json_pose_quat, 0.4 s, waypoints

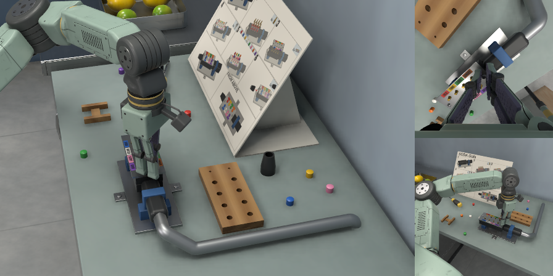R 660 -93 87, 0 1 -100, -68 -74 -1, 8. Camera 521 -1103 905, 19 78 -60, 97 -24 0
{"arm": {"position": [0.660, -0.093, 0.087], "rotation": [0.003, -0.932, 0.362, -0.001], "gripper": 0.008}}

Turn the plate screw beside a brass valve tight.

{"arm": {"position": [0.658, -0.094, 0.087], "rotation": [0.003, -0.792, 0.610, 0.001], "gripper": 0.023}}
